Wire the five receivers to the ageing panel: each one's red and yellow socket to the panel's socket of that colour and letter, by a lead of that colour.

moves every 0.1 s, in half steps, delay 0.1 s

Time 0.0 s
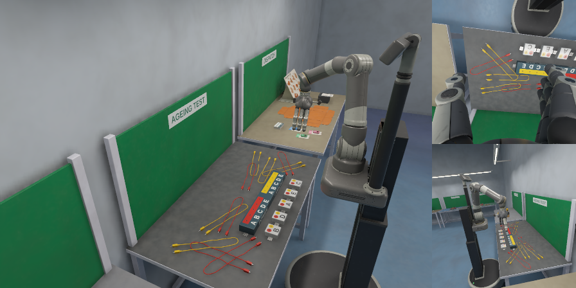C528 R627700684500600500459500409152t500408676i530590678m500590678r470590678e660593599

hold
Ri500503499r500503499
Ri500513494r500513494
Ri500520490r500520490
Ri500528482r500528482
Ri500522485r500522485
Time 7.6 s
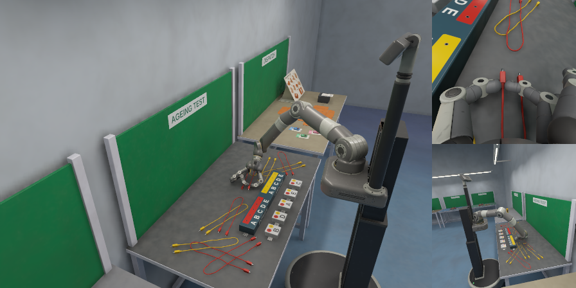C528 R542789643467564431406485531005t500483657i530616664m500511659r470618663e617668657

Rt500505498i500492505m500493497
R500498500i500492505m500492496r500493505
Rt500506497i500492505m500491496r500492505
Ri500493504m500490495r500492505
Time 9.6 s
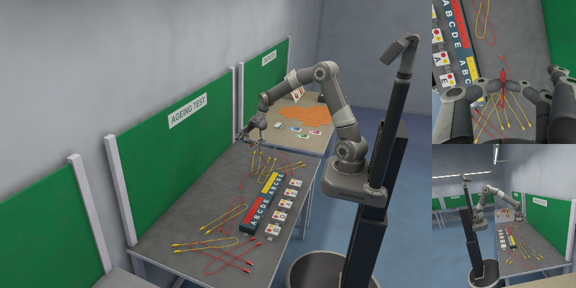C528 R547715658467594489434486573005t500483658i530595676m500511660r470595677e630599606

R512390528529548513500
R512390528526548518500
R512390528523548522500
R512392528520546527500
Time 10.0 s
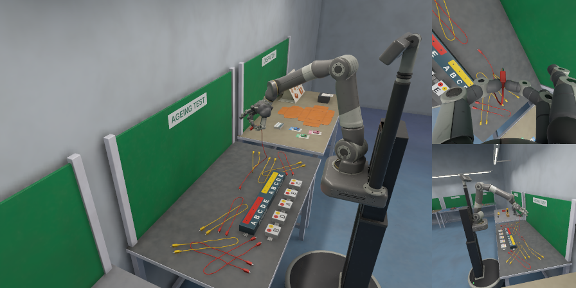C528 R549690665457588521467463587005t500483658i530595676m500511660r470595677e643591586

R512392528520544532500
R510392528517542537500
R511394530514540540500
R513394532512538542500
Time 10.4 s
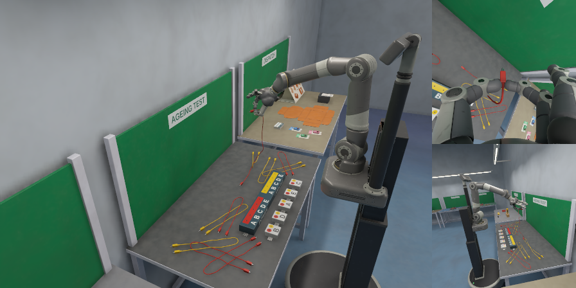C528 R551666672446570547508449586005t500483658i530595676m500511660r470595677e655588572

R511394532509536545500
R510394528508532548500
R511394530506528550500
R511394530502524551500
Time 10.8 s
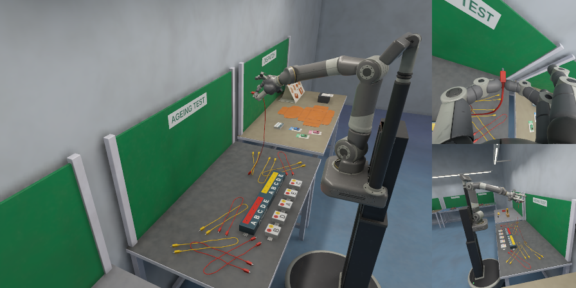C528 R553642679439546564546455576005t500483658i530595676m500511660r470595677e661589563

R511398532500520552500
R510408528499516548500
R509418524496512545500
R507424523495508541500
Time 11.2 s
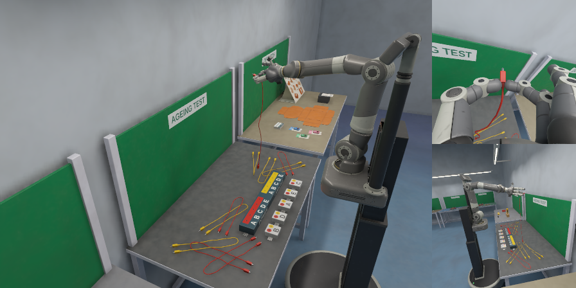C528 R556620686435525572568478570005t500483658i530595676m500511660r470595677e666589563

R506426521496506538500e524502520
R506434519497504534500
R503454512496502524500
R502472506498502515500
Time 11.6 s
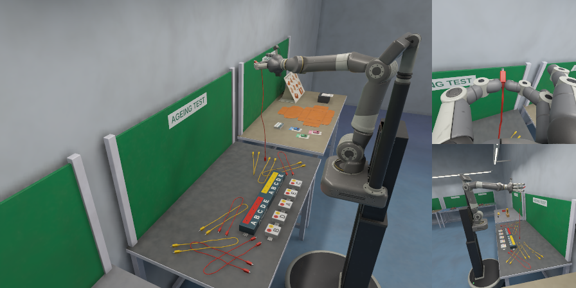C528 R557606689433511573573498568005t500483658i530595676m500511660r470595677e671590567

R501488504t500507496i500499500m500489494r500499500
Rt500505497i500498501m500493496
Ri500499500
hold
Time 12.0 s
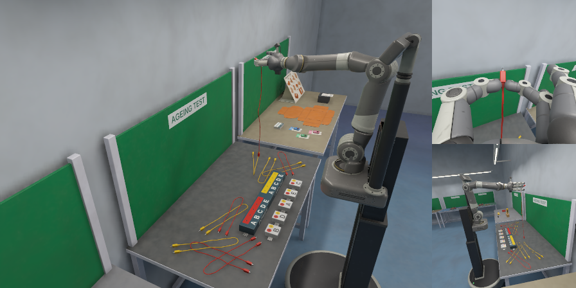C528 R557605690433509574574500567005t500483658i530594677m500511660r470593677e671590567

hold
hold
hold
hold
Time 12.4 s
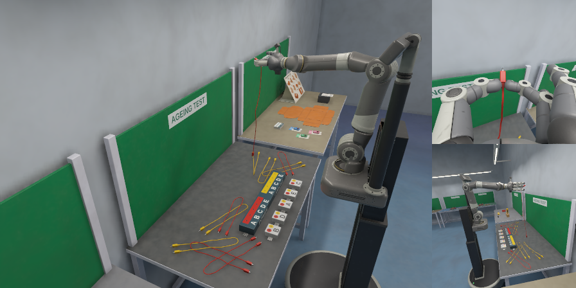C528 R557605690433509574574500567005t500483658i530594676m500511660r470593677e671589567

hold
R494500500
R485500500501498498500
R473500501502496491500
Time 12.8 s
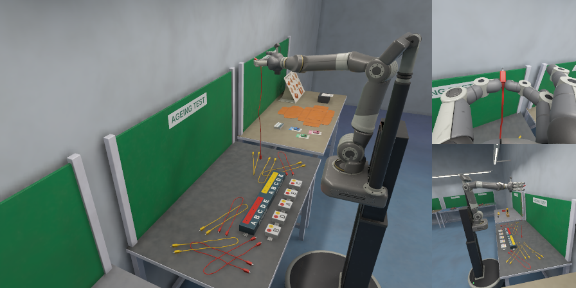C528 R555605690433509573574499568005t500483658i530594676m500511660r470593677e670589568

R461500503502496485500
R449504502506492477500
R434514502508490471500
R418528505507488465500i500501500r500501500
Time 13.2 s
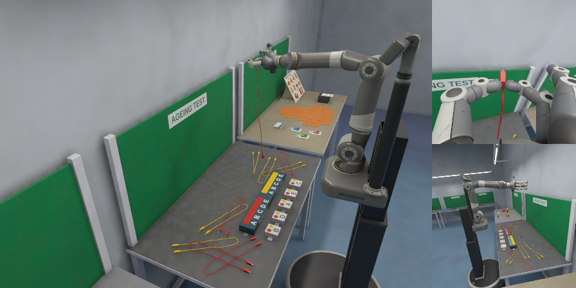C528 R544606690431518570568485571005t500483658i530594676m500511660r470594677e661589571

R407544508508486462500
R389560505508484462500
R382574503508484462500t500506496m500491495
R385580498510484464500t500507496m500490495
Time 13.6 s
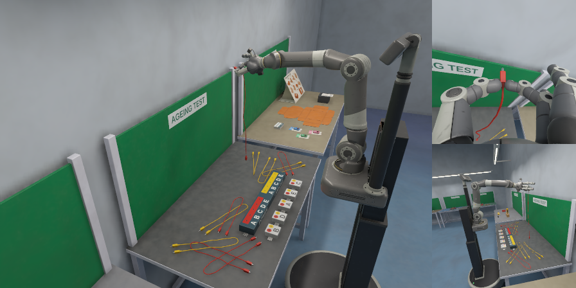C528 R521619691431534564552463577005t500483658i530595676m500511660r470595677e642590582

R397584490510484464500t500508495m500489493
R419584480510484464500t500509495m500487493
R439586470508484464500t500509494m500486491
R461588457508484462500
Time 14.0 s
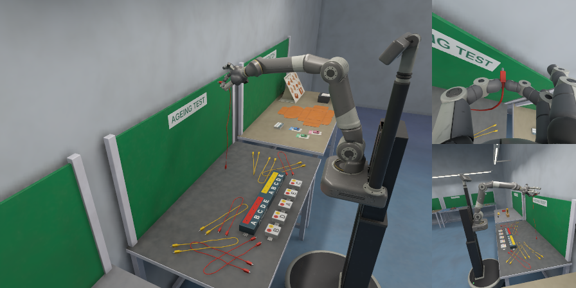C528 R502639687435549559530445578005t500483658i530595676m500511660r470595677e626595588

R478592446510482462500t500508495i500499500m500488493
R502596435510482462500t500509494m500487492
R524600424509482460500m500486492
R541600418511480459500
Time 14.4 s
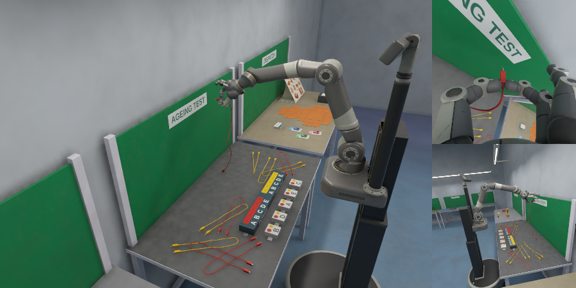C528 R502660673444562555501434575005t500483658i530594676m500511660r470595677e623596585

R554600412511478459500i500501500
R559600410511478459500
R562602411513478459500
R561604410513474459500
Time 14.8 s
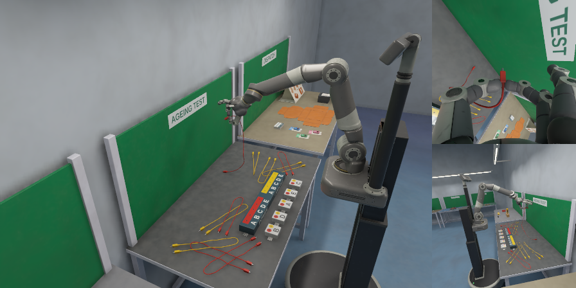C528 R515683654455572553468431565005t500483658i530595676m500511660r470595677e628593578

R561604410513472459500
R563604409516470460500
R561604410518468460500
R561604410518466460500
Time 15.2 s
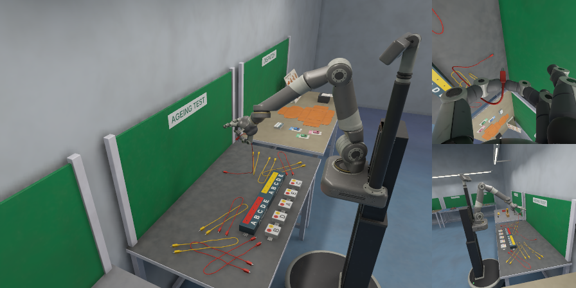C528 R529706634465577554435439545005t500483658i530595676m500511660r470595677e628593573

R561604410518464460500
R562604411518462462500
R557604415519460463500
R553604422520460461500
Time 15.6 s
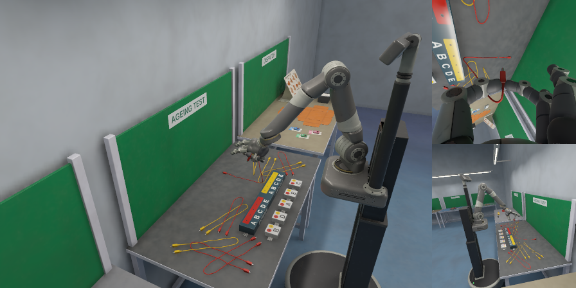C528 R543729615471578556411457514005t500483658i530595676m500511660r470595677e621596567

R545604433519460459500t500509495m500487493
R538604445515462458500t500508496i500499500m500489494
R532604453514466461500t500509495m500487493
R521600465510476470500t500509494m500486491
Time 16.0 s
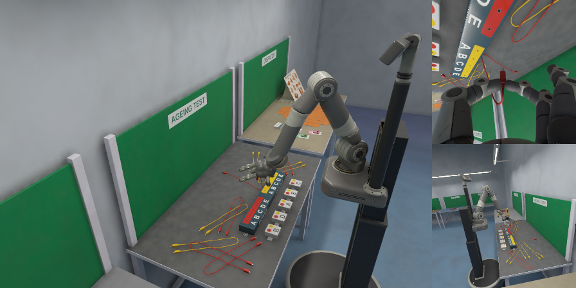C528 R552752602478577559403486482004t500484658i530594676m500511661r470595677e603606557

R516596475505486480500
R511582487501492489500i500501500
R505564494
R502542499
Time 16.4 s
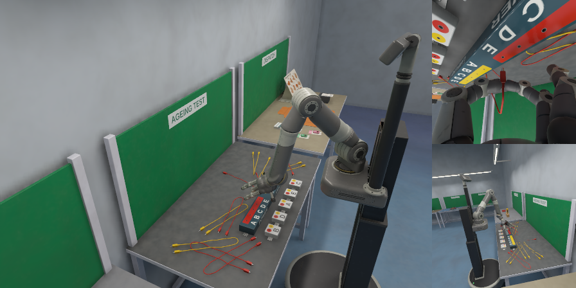C528 R554770598482578560403497475004t500484658i530595676m500511660r470595677e588620550

R500524500
R501510502t500508495m500488493
Rt500505497i500499500m500492496r500499500
Rt500504497m500493496
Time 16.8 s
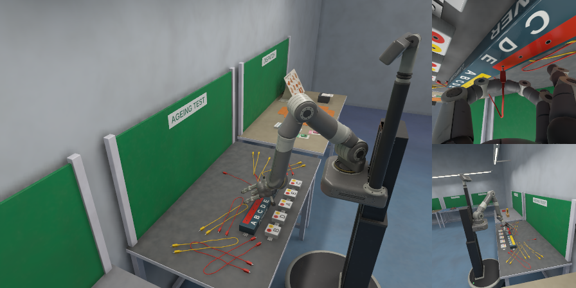C528 R554773599481578560403496475004t500484658i530595676m500511661r470594677e586623549

hold
hold
R499504502503502503500r500501500
R497508505506504505500
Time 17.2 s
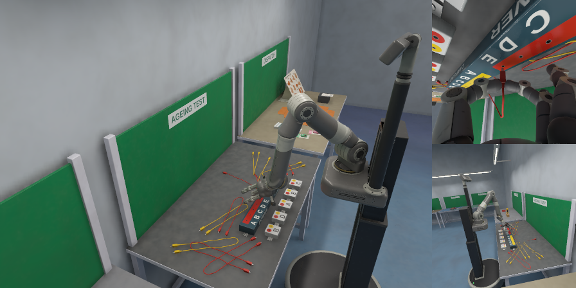C528 R554774599481577561403495475005t500483658i530594676m500511660r470594677e585623549

R497508505505502503500
R499506502
R501506502
R500506500
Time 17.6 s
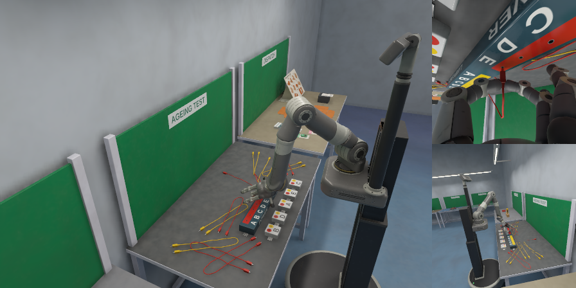C528 R553775600481576563403495476005t500483658i530594676m500511660r470595677e584626548

hold
R500502500
R500502500
R500502500
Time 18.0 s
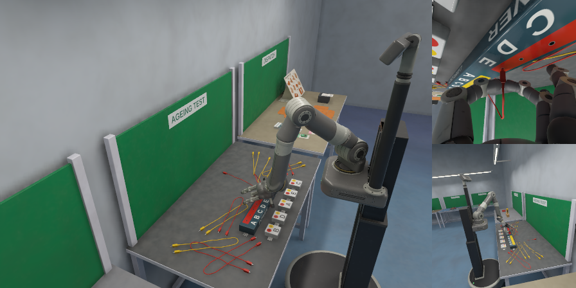C528 R553776600481576563403495476005t500483658i530594676m500511660r470595677e583626547

Rt500506497i500501500m500492496
Rm500491495
R500502500t500508495i500502499m500488493r500501499
R500504500501502502500t500512492i500502499m500481488r500502499
